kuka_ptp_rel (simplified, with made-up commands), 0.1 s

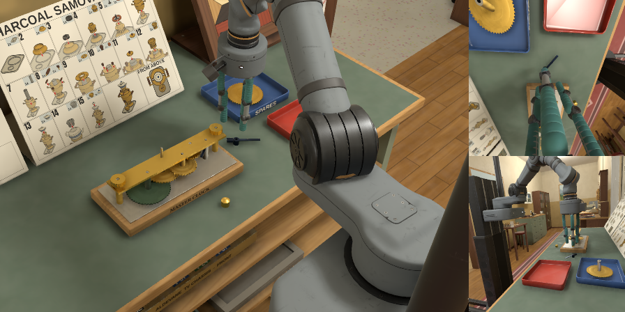R joints 7 21 53 84 -13 50 5, 600 -224 84, 0 0 -100, -73 -68 0, 42. Torso joints 781. Base. Camera -181 618 1017, 50 -54 -67, -70 -71 5

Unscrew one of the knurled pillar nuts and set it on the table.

PTP_REL {A1 -1.93, A2 1.93, A3 -1.60, A4 0.24, A5 -0.42, A6 1.48, A7 11.10}
